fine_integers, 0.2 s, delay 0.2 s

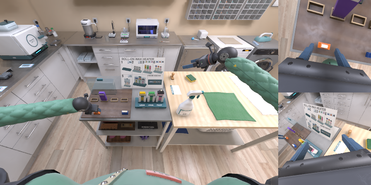R 783 -333 1262, 54 59 -60, 71 -71 -6, 110. L 579 355 969, 38 0 -93, 1 -100 0, 69. Base. Camera 141 1 1672, 67 1 -74, 2 -100 0
78290,-33342,126249,-23323,-9232,-11215,11000,57878,35500,96912,30804,132,6034,6934,0,0,0

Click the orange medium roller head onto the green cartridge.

78304,-33354,126235,-23312,-9222,-11214,11000,58605,35381,93286,30870,-14,6024,6934,0,-1,-2
